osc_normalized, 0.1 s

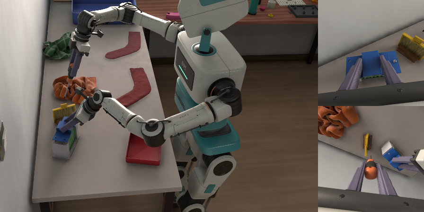R 578 -250 308, 30 5 -95, -14 99 0, 31. L 641 -91 136, 59 -30 -75, -45 -89 0, 48. Base. Camera 732 1296 1403, -27 -72 -64, -95 30 7

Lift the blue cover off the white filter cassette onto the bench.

[-0.047, -0.133, 0.020, 0.050, -0.126, -0.059, 1.00, -0.068, -0.014, 0.027, 0.000, 0.000, -0.019, 0.36, 0.000, 0.000, 0.000]
